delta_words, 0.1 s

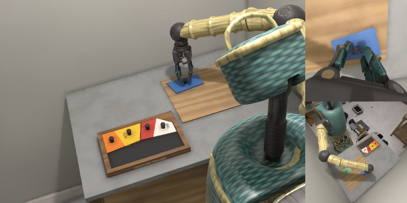R 1 1064 1459, 1 100 0, -98 1 21, 40. Camera 1129, -9 64 77, 99 14 0

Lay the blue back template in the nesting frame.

R left 1 down 7 near 1
